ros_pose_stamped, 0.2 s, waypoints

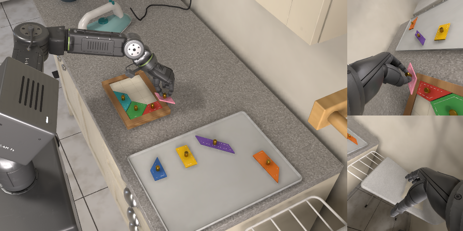R 460 -333 1185, 0 0 -100, 100 0 0, 81, tips 13 -10 103, 18 89 104, 3 90 105, -11 90 102, -24 88 86. L 490 417 997, 1 0 -100, -84 54 -1, 1, tips 12 -30 105, 13 -51 105, 6 -37 56, -8 -35 50, -18 -34 45. Base. Camera 159 -494 1937, 25 63 -73, 93 -37 0
right_pose: {position: {x: 0.4604, y: -0.3329, z: 1.1846}, orientation: {x: -0.707, y: -0.707, z: 0.001, w: 0.001}}
right_gripper: {position: 0.0806}
right_thumb: {thumb_x: 0.0126, thumb_y: -0.0104, thumb_z: 0.1033}
right_index: {index_x: 0.0177, index_y: 0.0890, index_z: 0.1043}
right_middle: {middle_x: 0.0033, middle_y: 0.0896, middle_z: 0.1053}
right_ring: {ring_x: -0.0105, ring_y: 0.0899, ring_z: 0.1022}
right_little: {little_x: -0.0237, little_y: 0.0878, little_z: 0.0858}
left_pose: {position: {x: 0.4902, y: 0.4170, z: 0.9967}, orientation: {x: -0.480, y: 0.877, z: -0.002, w: 0.004}}
left_gripper: {position: 0.0013}
left_thumb: {thumb_x: 0.0123, thumb_y: -0.0301, thumb_z: 0.1046}
left_index: {index_x: 0.0131, index_y: -0.0512, index_z: 0.1050}
left_middle: {middle_x: 0.0058, middle_y: -0.0369, middle_z: 0.0560}
left_ring: {ring_x: -0.0081, ring_y: -0.0347, ring_z: 0.0501}
left_little: {little_x: -0.0179, little_y: -0.0344, little_z: 0.0452}
base: {forward: 0.0000, left: 0.0000, turn_left: 0.000}

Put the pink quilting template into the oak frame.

right_pose: {position: {x: 0.4606, y: -0.3335, z: 1.1845}, orientation: {x: -0.707, y: -0.707, z: 0.000, w: 0.001}}
left_pose: {position: {x: 0.4195, y: 0.4829, z: 0.9817}, orientation: {x: -0.473, y: 0.881, z: -0.002, w: 0.003}}
left_gripper: {position: 0.0001}
left_thumb: {thumb_x: 0.0136, thumb_y: -0.0365, thumb_z: 0.1027}
left_index: {index_x: 0.0138, index_y: -0.0459, index_z: 0.1037}
left_middle: {middle_x: 0.0057, middle_y: -0.0368, middle_z: 0.0563}
left_ring: {ring_x: -0.0083, ring_y: -0.0340, ring_z: 0.0509}
left_little: {little_x: -0.0176, little_y: -0.0344, little_z: 0.0451}
base: {forward: 0.0000, left: -0.0002, turn_left: 0.000}
